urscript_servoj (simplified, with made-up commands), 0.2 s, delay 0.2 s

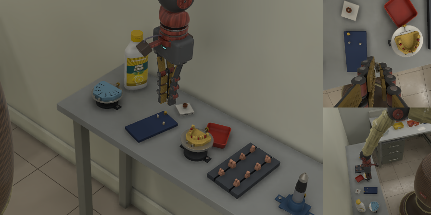R joints 46 32 39 83 0 25 -13, 423 -405 149, 1 0 -100, -56 -83 0, 8. Torso joints 271. Camera -582 -682 947, 75 22 -63, 32 -95 5
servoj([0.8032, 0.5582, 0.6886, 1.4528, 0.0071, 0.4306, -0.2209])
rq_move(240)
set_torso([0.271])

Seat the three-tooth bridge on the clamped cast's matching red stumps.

servoj([0.8186, 0.5805, 0.6833, 1.4311, 0.0060, 0.4345, -0.3188])
rq_move(243)
